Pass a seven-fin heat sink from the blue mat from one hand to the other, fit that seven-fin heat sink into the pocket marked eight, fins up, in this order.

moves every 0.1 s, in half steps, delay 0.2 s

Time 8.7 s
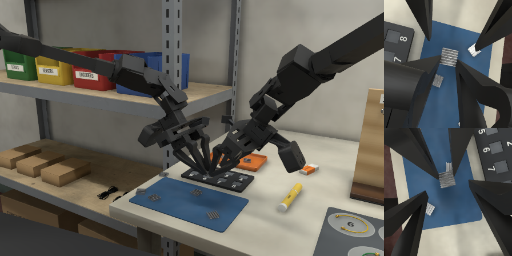C516 R512565403452583527553502585036 L508568405547584473448502415019

hold
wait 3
R491486508
R490488510
R490488510
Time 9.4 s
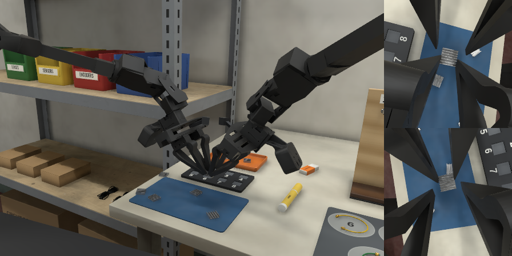C516 R512566403452584527552503585034 L508568405547584473448502415019

R491488511
hold
R494484511504500501500
hold
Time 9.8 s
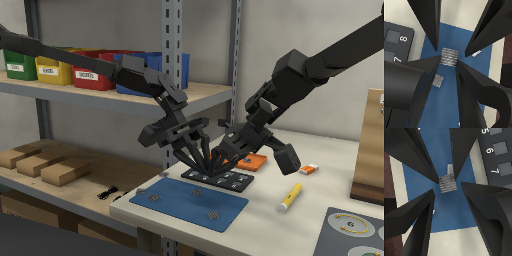C516 R511567404452584526552503585034 L508568405547584473448502415019

hold
R493482510504500501482
hold
hold
L507482501
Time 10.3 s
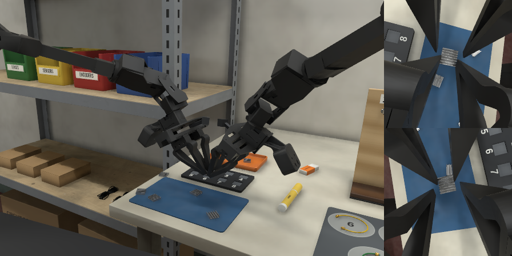C516 R511566404452584526552503585020 L508569405547584473448502415019

hold
R494484508504500501495
hold
hold
L507482501501500496523
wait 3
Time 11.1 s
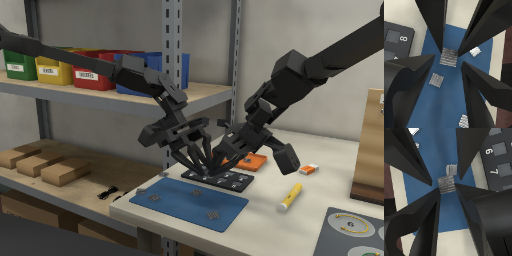C516 R511566404452584526552503585019 L508569405547584473448502415042

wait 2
R500472506506500503500 L497450508503500494524
R506464506 L481422515
R524470510504500501500 L459404521503500492500
R545478520503500500500 L440390528
R570476535501500499500 L426402525503498489500
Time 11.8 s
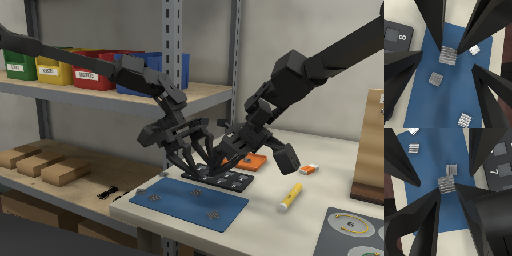C516 R511567404452584526552503585019 L506567405546585472447501415066

R589474548499502499500 L419418515
R597478559497502497500 L429432505
R596492563496502496500 L446442499
R572508562493502496500 L467452498
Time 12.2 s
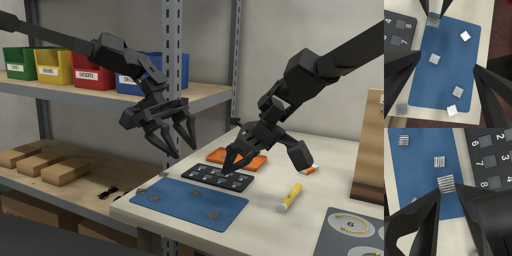C516 R522566408453585524552504585019 L494558408547584473447502415066

R540522558493502496500
R504526550
R480520539
R474510528504500501500
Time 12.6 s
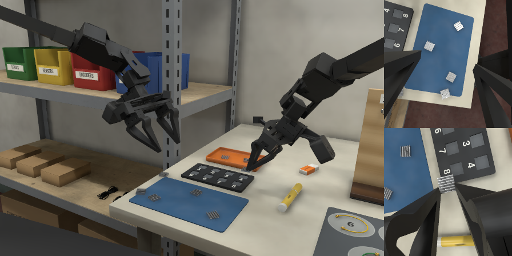C516 R534570417456588520554507584019 L488556407547584472447502415066

R474502520
hold
hold
R494482514
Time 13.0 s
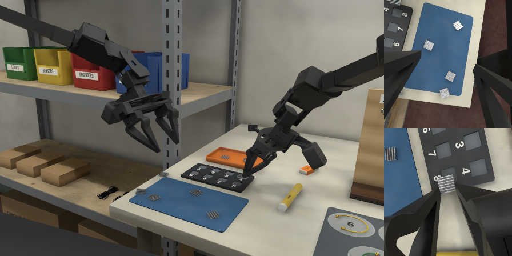C516 R531575419457588519553508584019 L488556407547584472447501415066

hold
hold
R491486514506500503500
R489492514
R487494515
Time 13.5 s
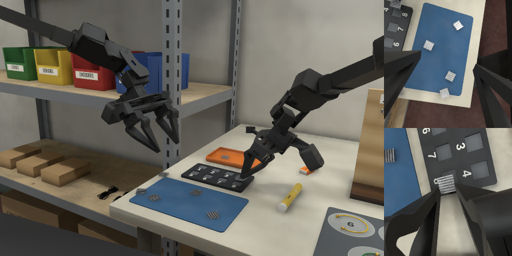C516 R530575420457588519553508584019 L488556407547584472447501415066

R487494515507498504500
R487492515
hold
R491484514
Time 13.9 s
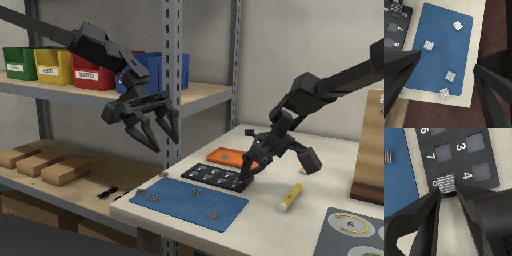C516 R529577420456588519553508585019 L488556407547584472447501415066

hold
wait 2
R493484513
R493486513
R491486514
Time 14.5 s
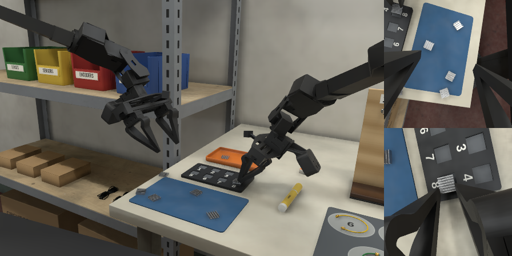C516 R529578421455587519553508585019 L488556407547584472447501415066

R491486514
R493484513
hold
hold
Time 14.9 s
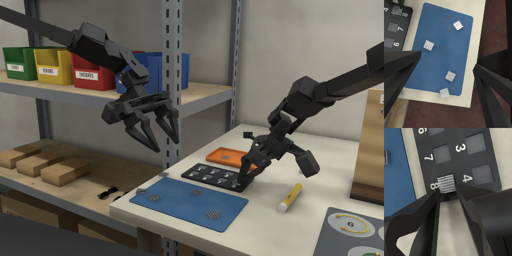C516 R529579421455587519553508585019 L488556407547584472447501415066

R494482514
R493482515
R491482517506500503500
R491484514
R491486511
R491486511
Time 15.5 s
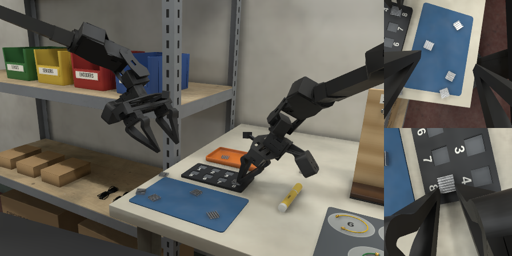C516 R529579422455587520553508585019 L488556407547584472447501415066

R493488510
hold
hold
hold
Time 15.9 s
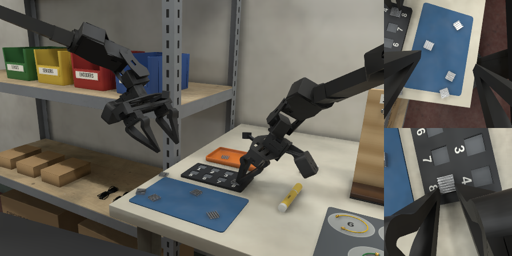C516 R529579422455587520553508585019 L488556407547584472447501415066

R494484508504500501510
hold
hold
hold
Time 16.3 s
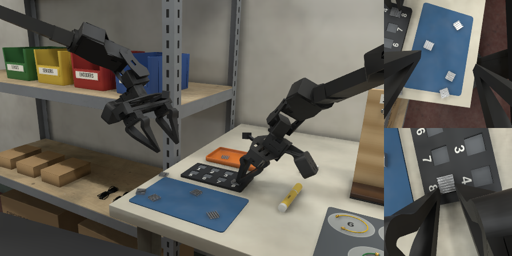C516 R528579422455587520553508585029 L488556407547584472447501415066

R494472511
R494446514508500503500
R500418508
R510392499508500503500
R527368488508500503537
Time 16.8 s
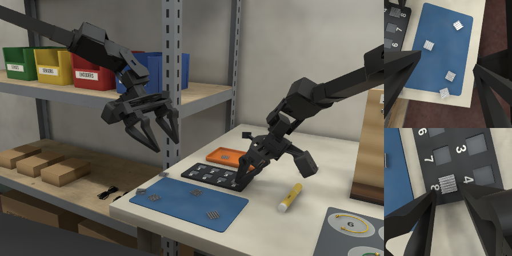C516 R528579422455587519553509585029 L488556407547584472447501415066

R548366475
R558382471
R557402472
R541426479
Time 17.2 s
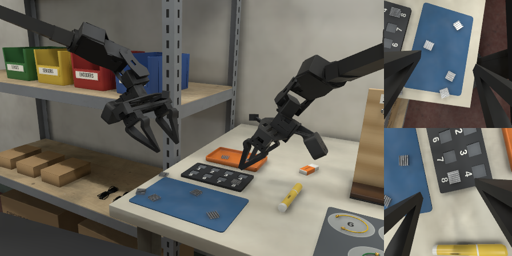C516 R534564418454587520552509585066 L488556407547584472447501415066

R521444487
hold
hold
hold
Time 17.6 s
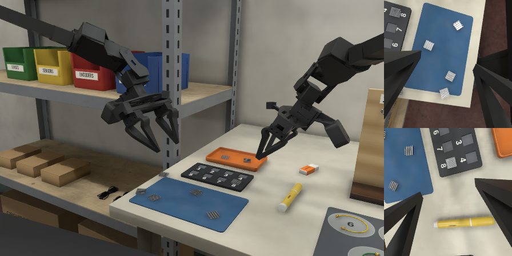C516 R539560415454587520553509585066 L488556407547584472447501415066

R499460504
hold
hold
hold
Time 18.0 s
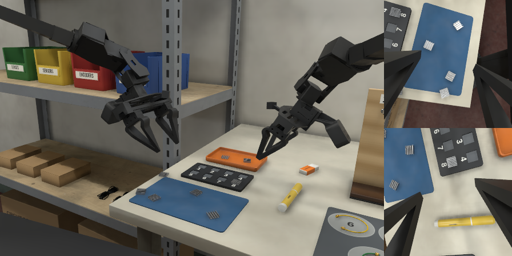C516 R539560415454587519553509585066 L488556407547584472447501415066

hold
hold
hold
hold
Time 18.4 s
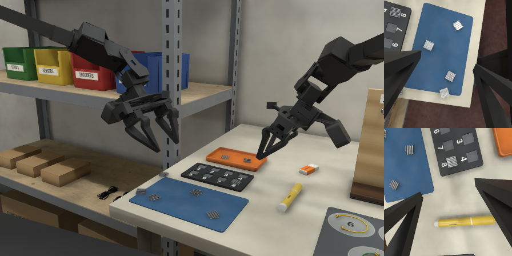C516 R539560415454587519553509585066 L488556407547584472447501415066

done
